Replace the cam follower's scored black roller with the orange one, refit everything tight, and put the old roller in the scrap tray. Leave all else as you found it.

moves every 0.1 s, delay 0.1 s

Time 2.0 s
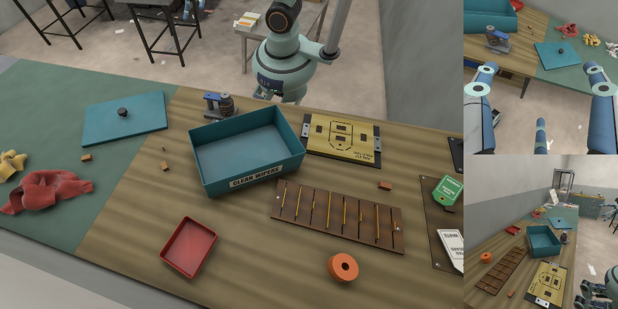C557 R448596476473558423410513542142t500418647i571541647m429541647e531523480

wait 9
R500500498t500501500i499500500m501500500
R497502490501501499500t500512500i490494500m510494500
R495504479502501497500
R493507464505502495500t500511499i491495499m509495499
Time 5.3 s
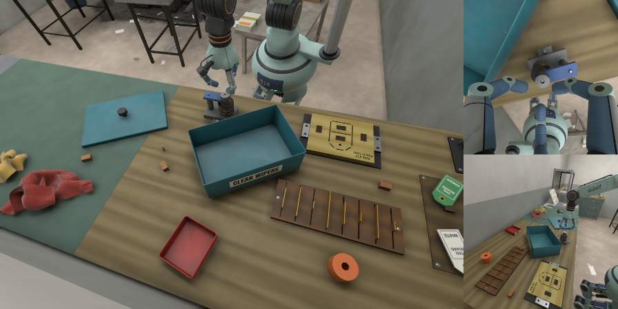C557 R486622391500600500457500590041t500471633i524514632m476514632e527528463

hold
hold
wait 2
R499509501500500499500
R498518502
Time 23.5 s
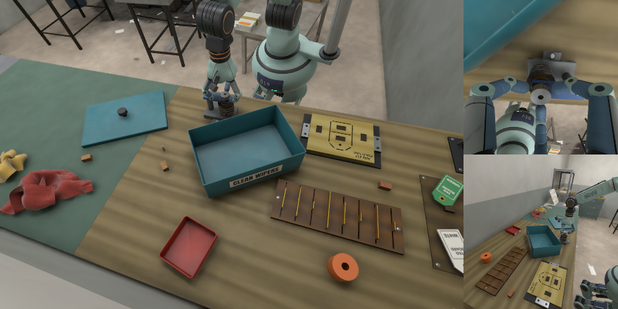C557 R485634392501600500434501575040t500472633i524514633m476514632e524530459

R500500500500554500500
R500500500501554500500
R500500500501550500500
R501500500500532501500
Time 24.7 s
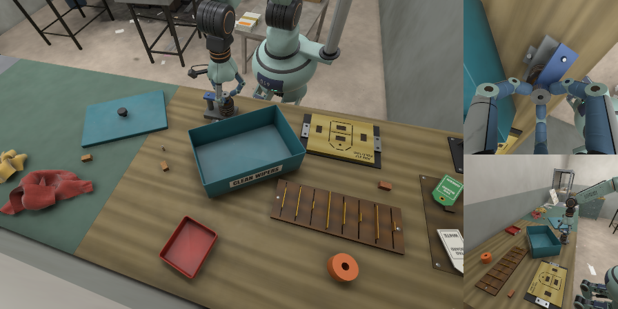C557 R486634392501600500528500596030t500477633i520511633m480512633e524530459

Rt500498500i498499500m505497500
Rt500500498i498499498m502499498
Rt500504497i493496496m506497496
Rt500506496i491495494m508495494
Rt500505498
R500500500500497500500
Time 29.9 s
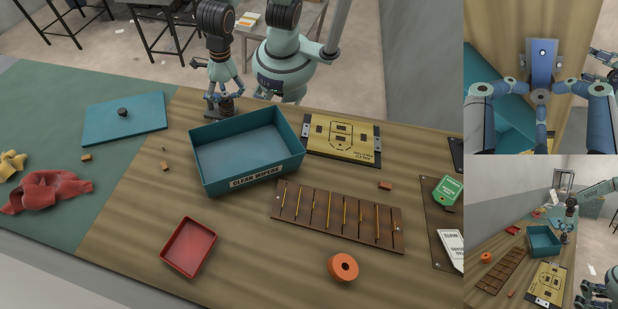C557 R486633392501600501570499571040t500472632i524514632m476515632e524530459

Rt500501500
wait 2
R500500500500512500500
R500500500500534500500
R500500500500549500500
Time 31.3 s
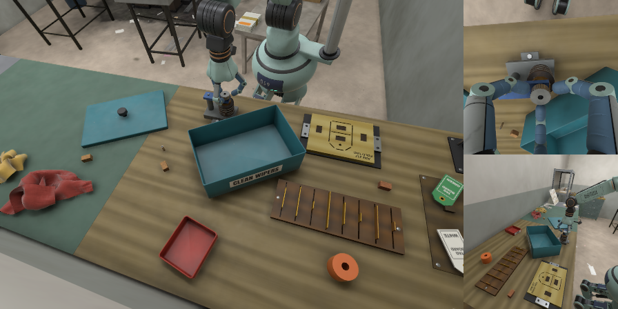C557 R486633392501600500546500411040t500472632i525514632m476514632e524530459

R500500500500554500500
R500500500500555500500
R500500500500555500500
R500500500500554500500
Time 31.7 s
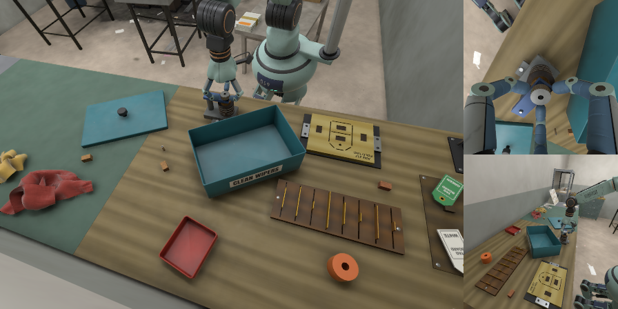C557 R486633392501600500465500406040t500472632i525514632m476514632e524530459

R500500500500553500500
R500500500500553500500
R500500500500555500500
R500500500500555500500
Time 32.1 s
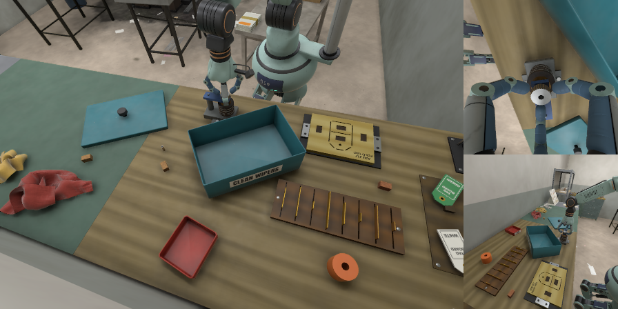C557 R486633392501600500412501452040t500472632i525514632m476514632e524530459

R500500500500554500500
R500500500500554500500
R500500500500555500500
R500500500500555500500
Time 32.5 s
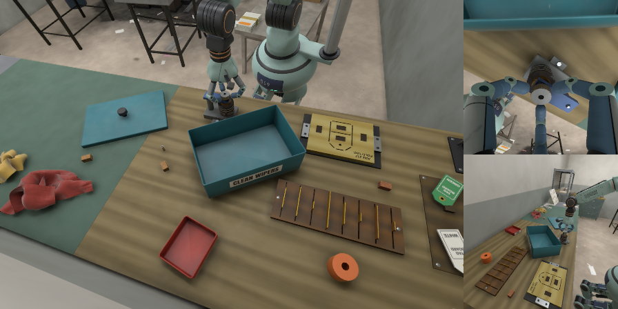C557 R486633392501600500409501542040t500472632i525514632m476514632e524530459

R500500500500555500500
R500500500500554500500
R500500500500554500500
R500500500500554500500
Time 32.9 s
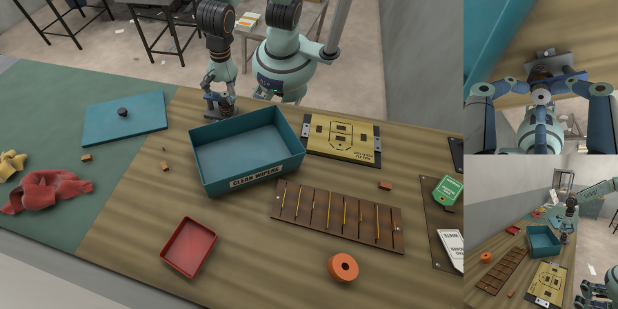C557 R486633392501600500469500595040t500472632i525514632m476514632e524530459

R500500500500555500500
R500500500500542500500
R500500500500520500500
hold
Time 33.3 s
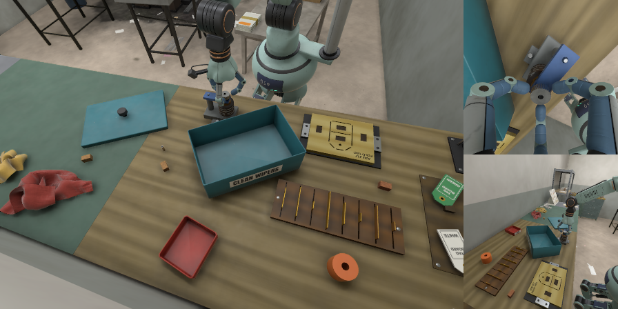C557 R486633392501600500528500596040t500472632i525514632m476514632e524530459

hold
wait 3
R500501500
hold
hold
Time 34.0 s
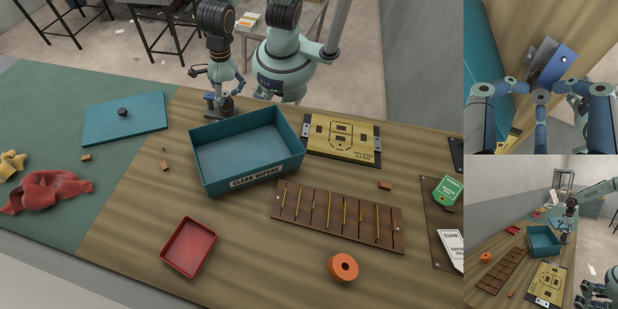C557 R486633392501600500528500596040t500472632i525514632m476514632e524530459

hold
Rt500505500i496498500m504498500
hold
Rm504498500
Rt500503500i496498500m504498500
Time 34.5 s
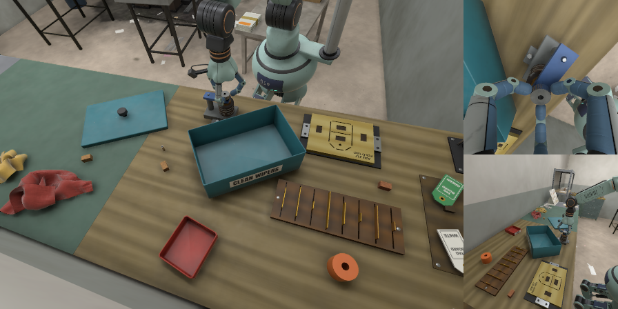C557 R486633392501600500528500596033t500477632i522513632m479512632e524530459

Ri496498500m504498500
Rt500502500i496498500m504498500
Rt500497500i499499500m500499500
Rt500501499i497498498m504498498
Rt500505497i493496495m508495495
Rt500508496i489494493m511494493
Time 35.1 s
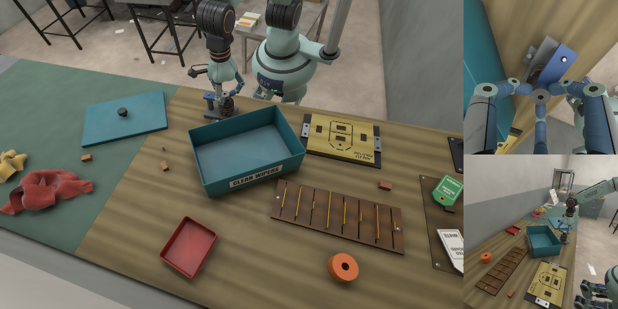C557 R486633392501600500528500596028t500477632i519511633m481511633e524530459

R500500500500488500500
R500499500500466500500
R500499500500451500500
R500499500500446500500
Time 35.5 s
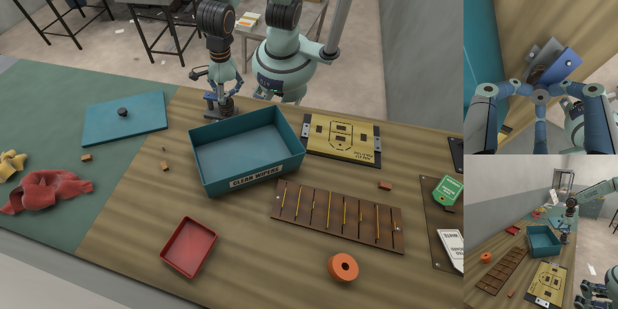C557 R486634392501600500494500600025t500479631i517510631m483510632e524530459

R500499500500445500500i491494495
R501499500500446500500
R501499500500446500500
R501499500500445500500
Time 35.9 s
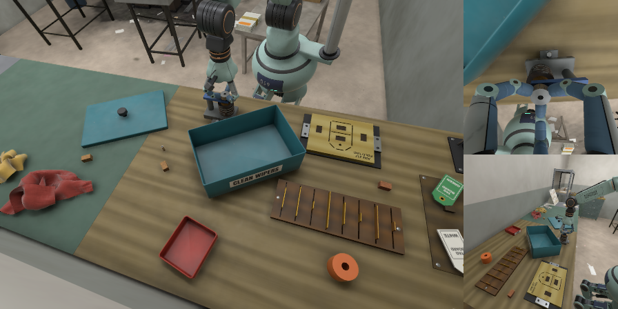C557 R485634392501600500430500572025t500479631i518510632m483510632e524530459

R501499500500446500500
R501499500500445500500
R501499500500446499500
R501499500500445499500
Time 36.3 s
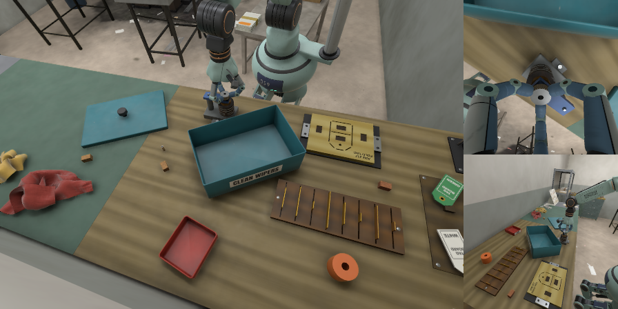C557 R485633392501600500401501486025t500479631i518511632m483510632e524530459

R501499500499445500500
R501499500499445500500
R501499500500446500500
R501499500500446500500
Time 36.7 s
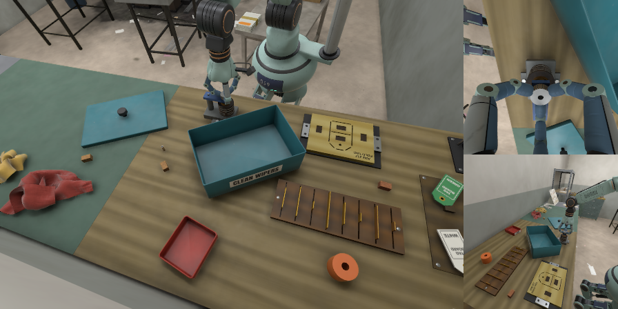C557 R485633392501600500435501424025t500479631i517511632m482510632e524530459

R501499501500446500500
R501499501500446500500
R501499501500446500500
R500499501500446500500
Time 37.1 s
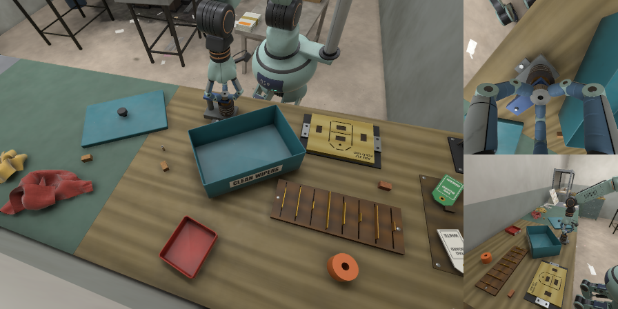C557 R486633392501600500521500402025t500479631i517510632m482510632e524530459

R500499501500445500500i491494494m511496494
R500499501499445500500
R500499500499446500500
R500499500500446500500
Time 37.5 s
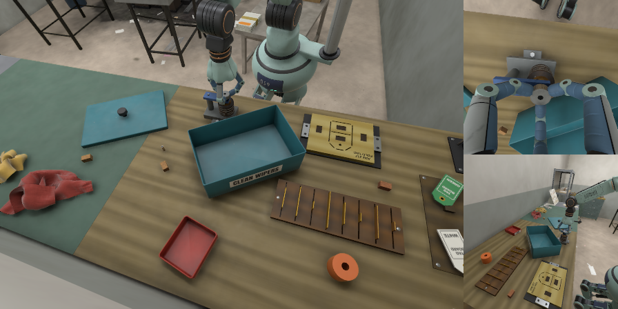C557 R486633392501600500586499450025t500479631i517511632m483510632e524530459

R500499500500445500500
R500499500500445500500
R500499500499446500500
R500499500499445500500
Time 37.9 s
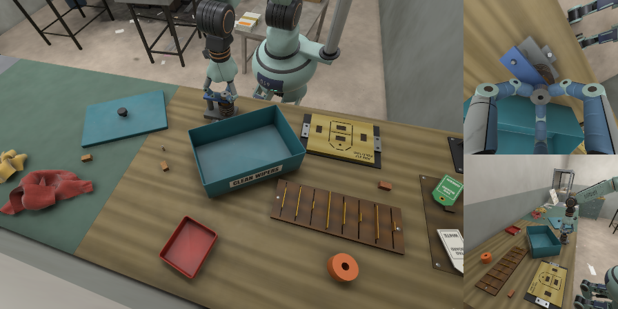C557 R486633392501600501598499519025t500479631i517510632m483510632e524530459

R500499500500458500500
R500499500500480500500
hold
hold
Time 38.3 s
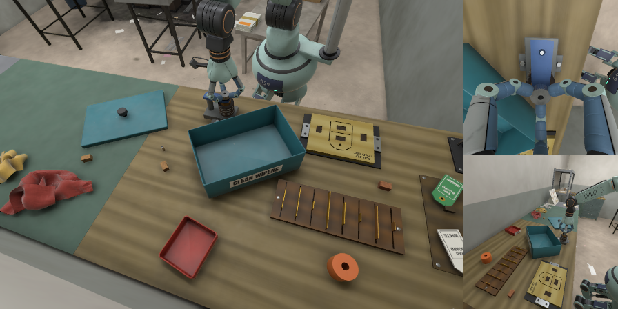C557 R486633392501600500570499571025t500479631i517510632m483510632e524530459

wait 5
Rt500503499i495497497m506498497
Rt500499500i499500500m501500500
Rt500498500i502501500m498501500
R500499500t500496500i503502500m496502500
Rt500494500i506503499m494503499
Ri505503500m495503500
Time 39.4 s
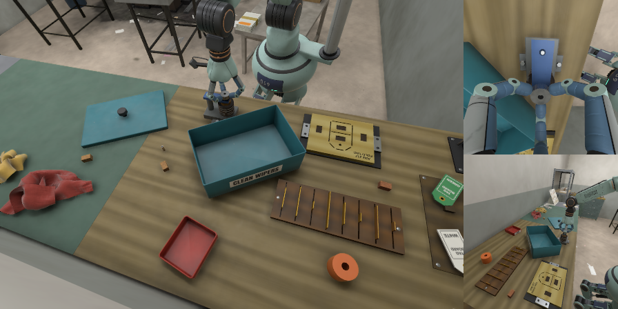C557 R486633392501600500570499571030t500477632i520512632m481511633e524530459

hold
Rt500499501i501501501
hold
hold
R500500500500512500500
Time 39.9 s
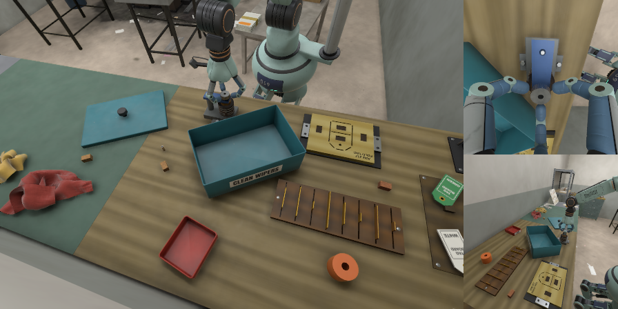C557 R486633392501600500570499571040t500472633i524514633m476514632e524530459

R500500500500534500500
R500500500500549500500
R500500500501553500500
R500500500501554500500
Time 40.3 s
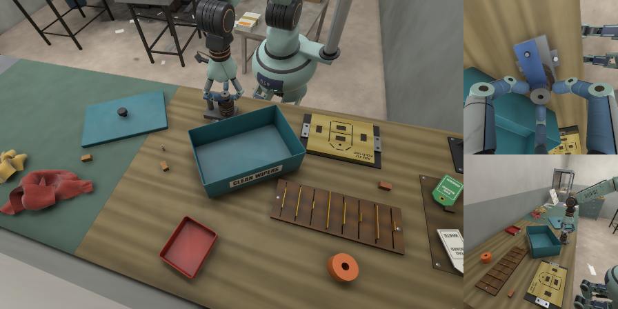C557 R486633392501600500597499525040t500472633i524514633m476514633e524530459

R500500500500555500500
R500500500500554500500
R500500500500554500500
R500500500501554500500
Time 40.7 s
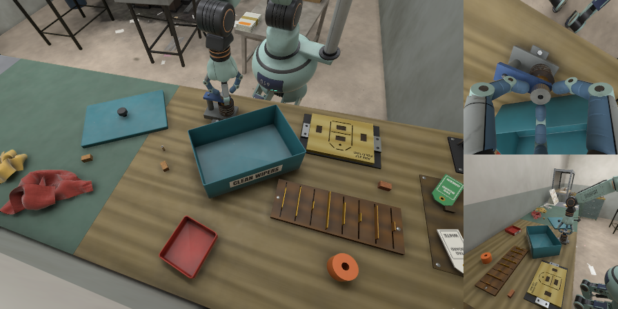C557 R486633392501600500589499454040t500472633i524514633m476514633e524530459

R500500500501554500500
R500500500500555500500
R500500500500555500500
R500500500500555500500
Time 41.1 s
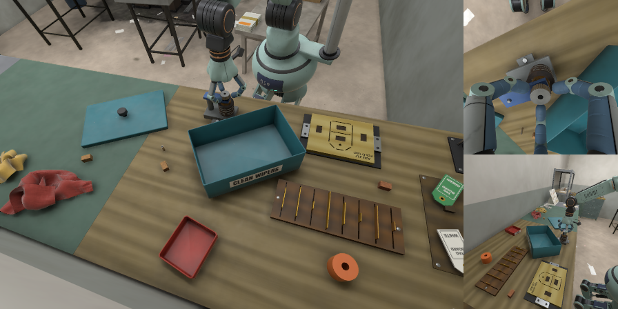C557 R486633392501600500516500401040t500472633i524514633m476514633e524530459

R500500500500554500500
R500500500500554500500
R500500500500553500500
R500500500500555500500
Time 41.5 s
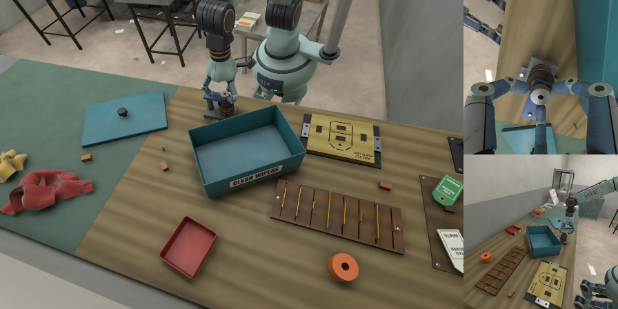C557 R486633392501600500438501421040t500472633i524514633m476514633e525530459

R500500500500555500500
R500500500500554500500
R500500500500554500500
R500500500500555500500
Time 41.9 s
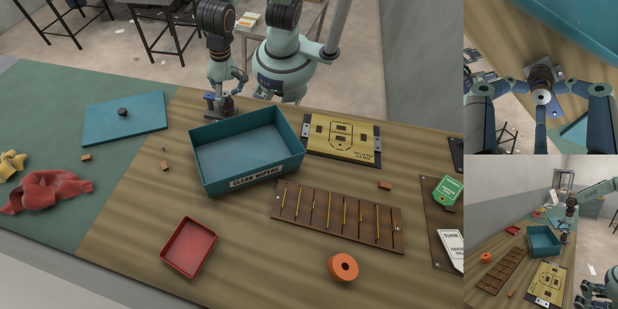C557 R486633392501600500400501492040t500472633i524514633m476514633e525530459

R500500500500555500500
R500500500500554500500
R500500500500554500500
R500500500500554500500
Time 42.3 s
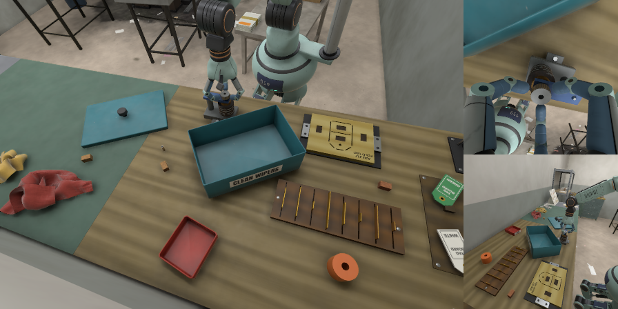C557 R486633392501600500427501568040t500472633i524514633m476514633e525530459

R500500500500555500500
R500500500500554500500
R500500500500555500500
R500500500500542500500
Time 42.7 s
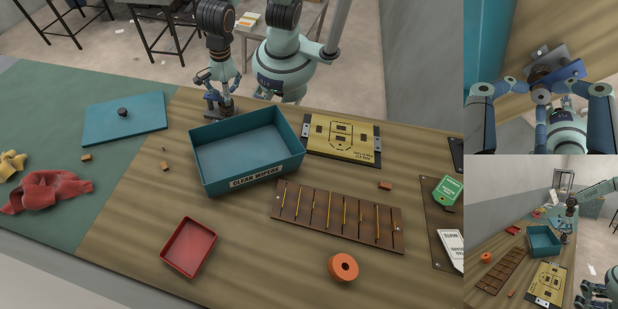C557 R486633392501600500501500600040t500472633i524514633m476514633e525530460

R500500500500519500500
hold
hold
R500500500500500500500
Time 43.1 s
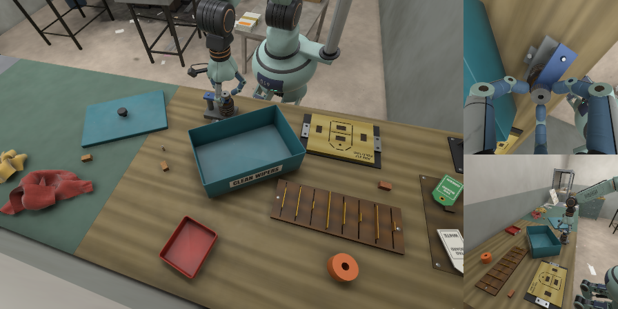C557 R486633392501600500529500596040t500472633i524514633m476514633e525530460

hold
Rt500506500i496497500m504497500
hold
Ri495497500m504497500
Rt500503500i495497500m504498500
Rt500503500i495497500m504498500
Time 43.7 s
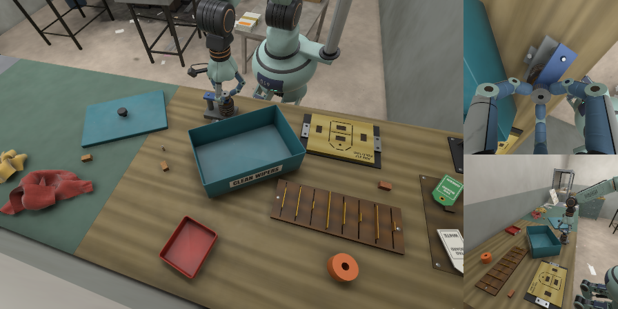C557 R485633392501600500529500596029t500477633i519511633m480511633e525530460

Ri499500500m504498500
Rt500500499i497498498m502499499
Rt500503497i493496495m506497496
Rt500504496i491494494m508496494
Rm507496495
R500499500500489500500i492496496
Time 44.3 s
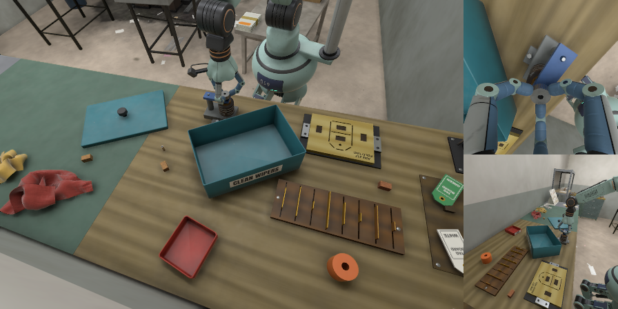C557 R486633392501600500529500596026t500479632i518510633m482510632e525530460

R500499500500468500500
R500499500500454500500t500504498
R501499500500449500500i492495495
R501499500500450500500t500505497i491494494m509496495
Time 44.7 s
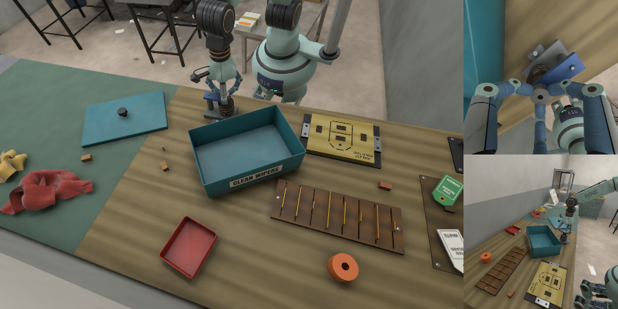C557 R485633392501600500487500599025t500479632i517510632m482509632e524530459

R501499500500449500500t500506497m510496494
R501499500500449500500i490493493
R501499500500449500500
R501499500500448500500m510495494
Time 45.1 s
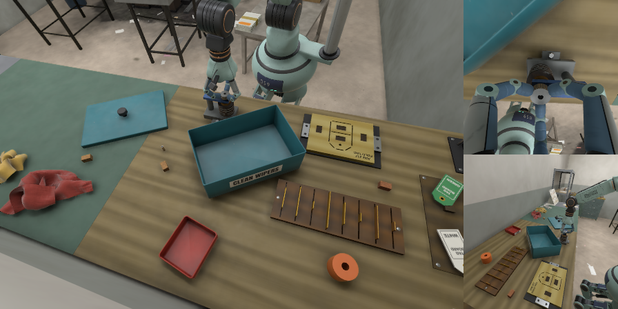C557 R485633392501600500422500563025t500479632i517510632m482510632e525530459

R501499500500449500500
R501499500500449499500
R501499500500449499500
R501499500500450500500
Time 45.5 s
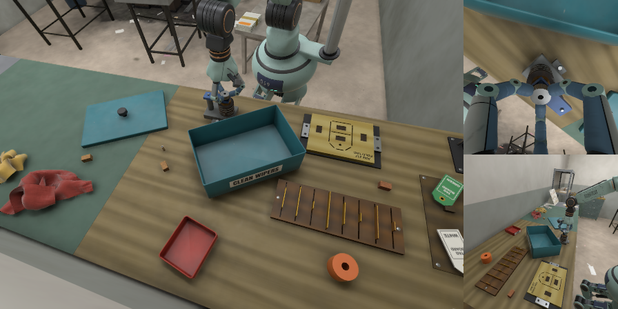C557 R485633392501600500402501480025t500479632i517510632m482510632e524530459

R501499500499450500500
R501499500499449500500
R501499501500449500500
R501499501500449500500
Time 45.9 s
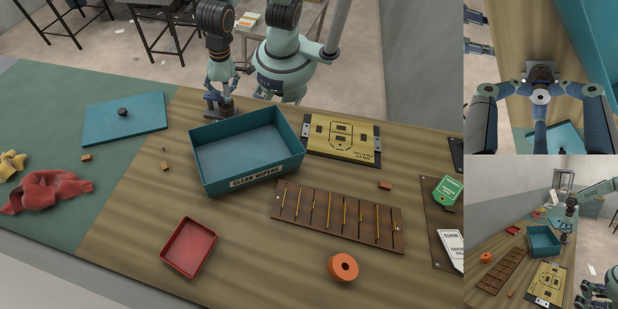C557 R485633392501600500444500417025t500479632i517510632m482510632e524530459

R500499500500449500500
R500499500500461500500
R500498500500482500500
R500497500500495500500
